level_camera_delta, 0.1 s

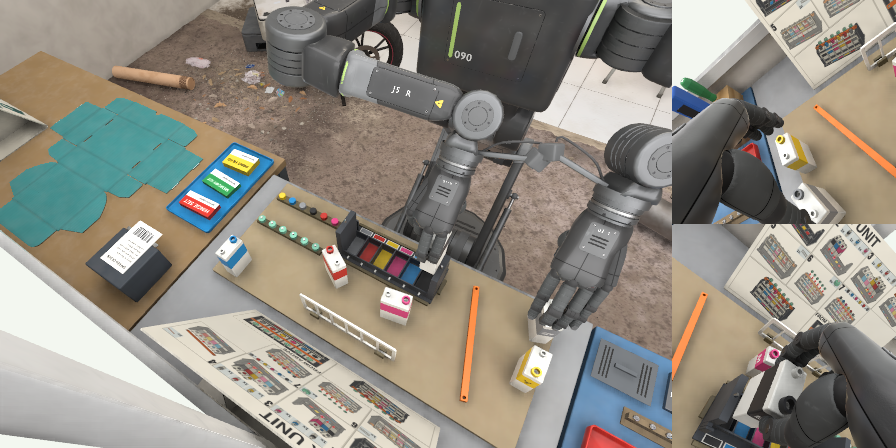R 131 587 349, 0 100 0, -54 0 -84, 49, tips 15 15 124, 23 78 126, 7 78 125, -11 43 56, -22 42 51. L 286 572 256, 0 100 0, 54 0 84, 96, tips 15 12 123, 21 -106 124, 4 -106 125, -13 -107 122, -28 -104 102. Base. Camera 772, -7 83 56, 100 8 0

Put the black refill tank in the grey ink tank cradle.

R499510501501500501485t501519497i500491499m500491498r500500500l500500500 L500500500 B500500500
